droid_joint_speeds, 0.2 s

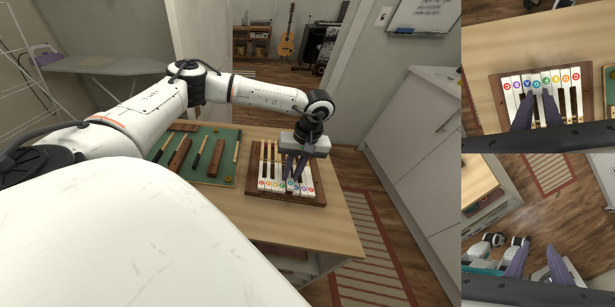R joints 88 70 -57 130 -70 113 -116, 310 -290 1075, 0 0 -100, -1 -100 0, 40. L joints 89 37 -97 88 -91 82 -91, 512 193 895, 0 -1 -100, -62 79 0, 21. Torso joints 376. Base. Head 48 44. Camera 125 61 1349, 48 53 -70, 75 -67 0

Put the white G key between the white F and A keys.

[0.00, 0.00, 0.00, 0.00, 0.00, 0.00, 0.00, 0.69, -0.03, 0.00, -0.01, -0.01, -0.02, -0.03, 0.00, 1.00, 0.000, 0.000, 0.000, 0.00, 0.00, 0.00]
